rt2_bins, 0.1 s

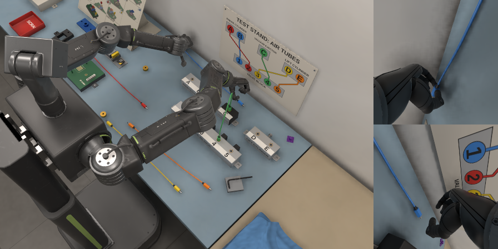R 690 -194 52, -4 -56 -83, 100 -6 0, 14, tips 14 21 91, 14 58 91, 5 36 63, -8 34 55, -18 33 50. L 715 201 9, 3 56 -83, -100 6 0, 3, tips 15 -27 90, 16 -49 91, 6 -37 55, -9 -35 48, -18 -35 44. Base. Camera -39 -661 1235, 34 38 -86, 73 -68 -1

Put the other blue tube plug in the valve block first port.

0 128 128 121 128 128 128 212 128 128 128 128 128 128 128 128 128 128 128 128 128 128 128 128 128 128 128 128 128 255 128 128 128 128 128 128 128 128 128 128 128 128 128 128 128 128 128 128
